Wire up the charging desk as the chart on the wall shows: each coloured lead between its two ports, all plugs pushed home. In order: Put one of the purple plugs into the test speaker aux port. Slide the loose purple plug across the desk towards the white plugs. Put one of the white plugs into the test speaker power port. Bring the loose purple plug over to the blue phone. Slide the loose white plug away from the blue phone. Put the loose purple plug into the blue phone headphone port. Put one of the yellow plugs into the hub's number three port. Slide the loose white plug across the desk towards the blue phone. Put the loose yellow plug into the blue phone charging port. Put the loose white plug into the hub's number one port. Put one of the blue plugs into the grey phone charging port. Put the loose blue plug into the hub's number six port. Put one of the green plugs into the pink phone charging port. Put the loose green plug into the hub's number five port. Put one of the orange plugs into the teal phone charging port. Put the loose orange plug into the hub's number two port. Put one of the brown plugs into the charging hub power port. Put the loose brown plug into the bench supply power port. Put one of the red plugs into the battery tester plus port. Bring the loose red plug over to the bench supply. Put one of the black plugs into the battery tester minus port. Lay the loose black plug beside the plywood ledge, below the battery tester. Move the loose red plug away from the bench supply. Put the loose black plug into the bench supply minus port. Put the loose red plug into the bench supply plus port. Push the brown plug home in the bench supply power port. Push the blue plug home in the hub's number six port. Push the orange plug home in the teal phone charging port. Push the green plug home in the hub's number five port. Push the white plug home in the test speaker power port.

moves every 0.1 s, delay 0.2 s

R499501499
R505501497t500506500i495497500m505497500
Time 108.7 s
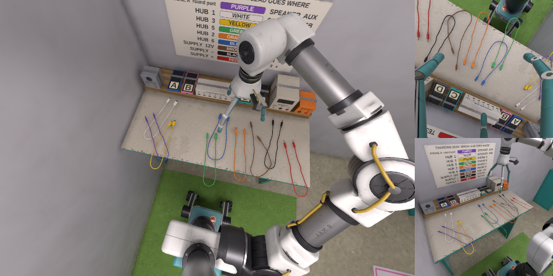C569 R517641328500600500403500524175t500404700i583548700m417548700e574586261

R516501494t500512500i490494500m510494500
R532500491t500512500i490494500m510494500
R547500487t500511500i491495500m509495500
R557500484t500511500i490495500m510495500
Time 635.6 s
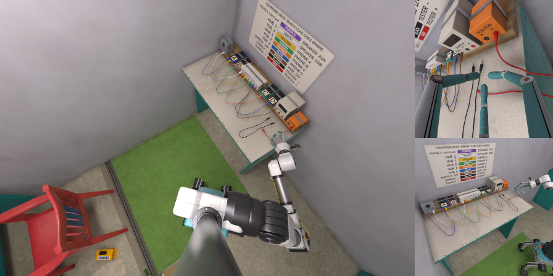C568 R607766359511558581498582442021t500483699i515508699m485509700e598727210

R489500494495477502500e568409512
R488500495495476502500e560406522
R489501495495476502500e551407530
R494501494496481502500
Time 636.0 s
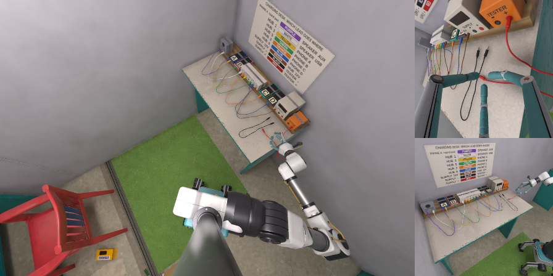C568 R601766357489562578512579440021t500483699i515508699m485509700e619700213

R499500495497489501500
hold
hold
R497501499500499500500
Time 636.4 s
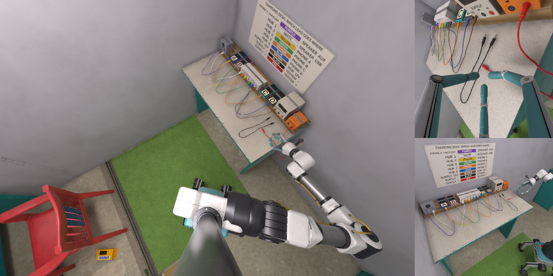C568 R599766355475564573521577439021t500483699i515508699m485509700e628684220

hold
hold
R494506508
R491513517e500510516
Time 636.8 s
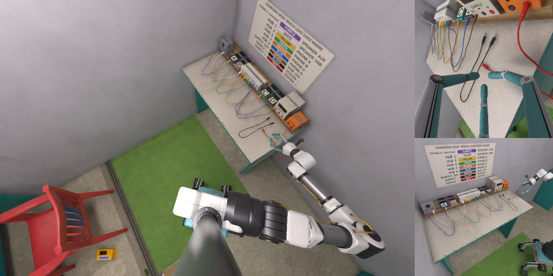C568 R599766355475564573521577440021t500483699i515508699m485509700e628683220

R486521530e498521528
R484527540499499500500e497523539
R482531544e494526545
R482533543e493522545
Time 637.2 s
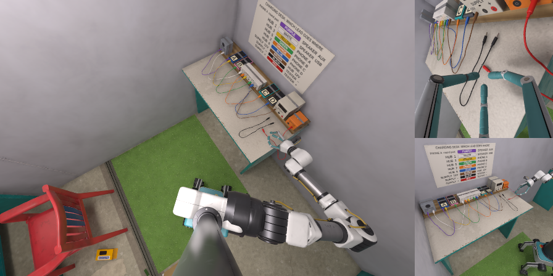C568 R596771363474564572521577440021t500483699i515508699m485509700e627690228

R485532532e494516536
R490529519e495510525
R495522507500500499500e498503513
R497514502t500502500i498499500m502498500e500499506
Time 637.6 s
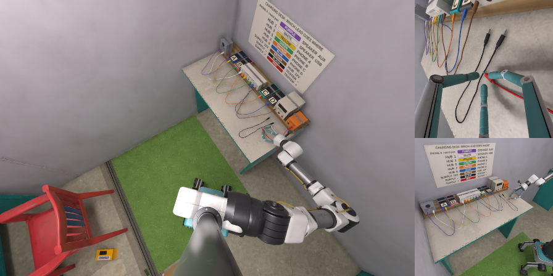C569 R591782374474565572521576439021t500483699i515508699m485509700e624698240

R498508500t500504500i496498500m504497500e502496503
Rm504498500e503494502
R498505499t500504500i496499500m505499500
R498504499t500504500
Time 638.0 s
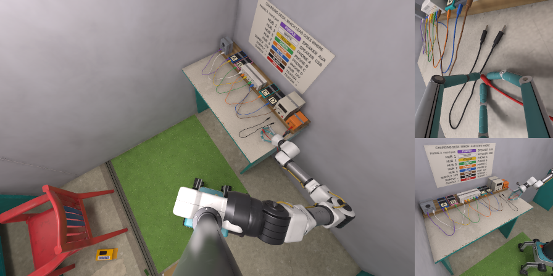C568 R591785375474564572522576439013t500486699i511505699m489505699e623699243

Rt500502499i497500499m504500499
Ri496501499
R498501499i496501499
R498499499
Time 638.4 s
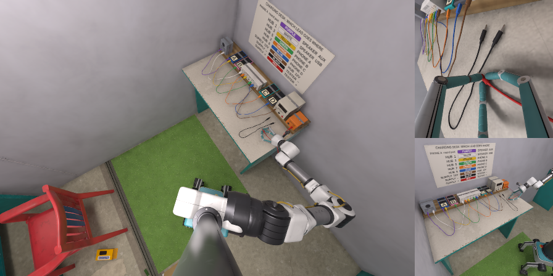C568 R591786375474564572522577439008t500489698i511503698m490503699e624699243

R498495499
R498491499
R498485499
R498482499
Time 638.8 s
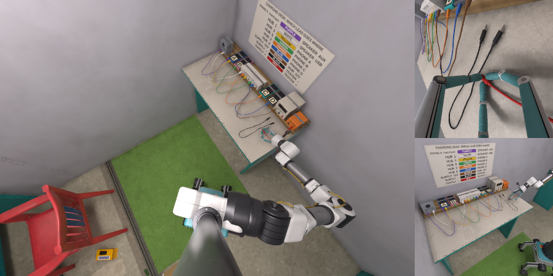C569 R591785375474565572522576439009t500489698i510504699m490504699e624698242

R498485499
hold
hold
hold
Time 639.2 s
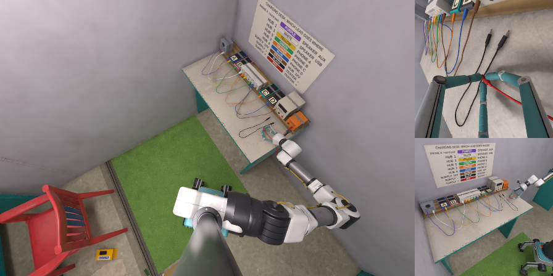C568 R591780375474565572522576439009t500489698i510504699m490504699e625695242

hold
R498489499
R498477499
R498459500
R497448499500501500500
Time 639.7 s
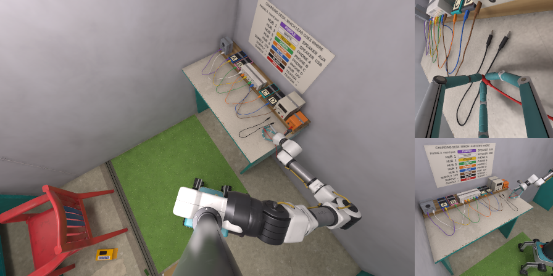C569 R591776375474564572522576439009t500489698i510504699m490504699e626693241

R499440501498506500500
R502440503496512500500
R513449511493517500500
R526460518492520500500
